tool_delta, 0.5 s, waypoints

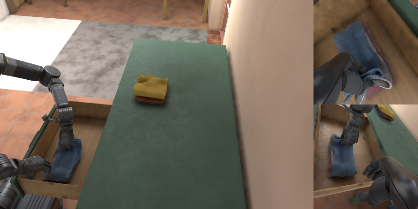R -495 1036 663, -7 100 6, 67 0 74, 43, tips 15 18 125, 21 76 125, 4 75 125, -12 75 122, -27 78 110. L -465 1182 938, -8 90 42, 5 -42 91, 6, tips 17 -33 125, 22 -54 126, 8 -55 125, -12 -51 120, -27 -49 109. Base. Camera 1878, 1 68 73, 100 -2 0

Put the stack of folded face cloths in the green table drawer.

R501500500500500500499t500500500i500500500m500500500r500500500l500500499 L499501505493500499494t505451471i497529485m497513494r500503499l500500500 B500500500
